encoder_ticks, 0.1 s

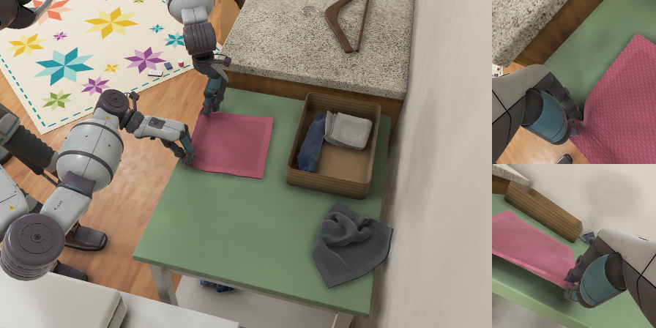R joints 90 34 -93 130 -2 -98 93, 615 6 33, 40 -1 -92, 91 -4 40, 0, tips 22 45 154, 32 64 155, 6 59 153. L joints 126 55 -114 117 80 -77 139, 623 212 34, -13 -48 -87, -22 -84 50, 0, tips 19 -48 153, 29 -68 154, 5 -67 154. Torso joints 407. Camera 1004 -855 1079, -16 63 -76, 97 23 -1
3067,2435,993,3529,2024,930,3112,0,22,45,154,32,64,155,6,59,153,3481,2668,750,3380,2958,1172,3633,0,19,-48,153,29,-68,154,5,-67,154,407

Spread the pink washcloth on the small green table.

3067,2435,994,3529,2025,929,3111,0,24,71,145,29,46,149,6,55,151,3481,2669,750,3381,2957,1173,3628,0,24,-68,146,30,-55,150,6,-61,151,407
